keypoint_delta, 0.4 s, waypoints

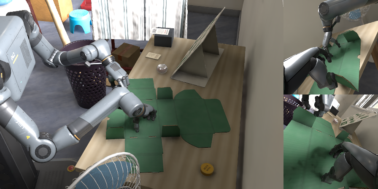R -13 908 883, 1 100 0, 47 0 88, 70, tips 17 3 124, 27 90 124, 6 88 124, -17 91 121. L -115 845 1028, 14 98 -12, -70 19 69, 21, tips 18 -20 108, 26 -72 109, 6 -44 75, -13 -40 67. Base. Camera 926, -1 64 76, 100 2 0

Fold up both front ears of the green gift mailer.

R501515497499500503494502495t500502501i500500501m500501500r500500500 L490490514513499522503501502t500500500i500500500m500500500r500500500 B500500501
